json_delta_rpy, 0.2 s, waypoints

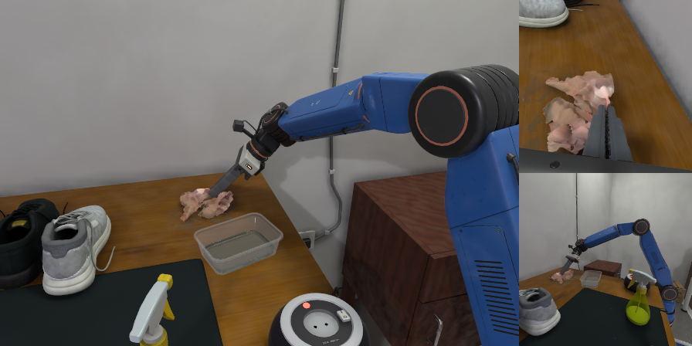R 630 -859 23, 64 -22 -74, -34 -94 -1, 3. Camera 772 84 562, -25 -86 -45, -96 27 1

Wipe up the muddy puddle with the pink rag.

{"arm": {"position": {"x": -36.1, "y": -23.0, "z": 0.5}, "rotation": {"roll": 0.0, "pitch": 0.2, "yaw": -0.1}, "grip": 0.04}}
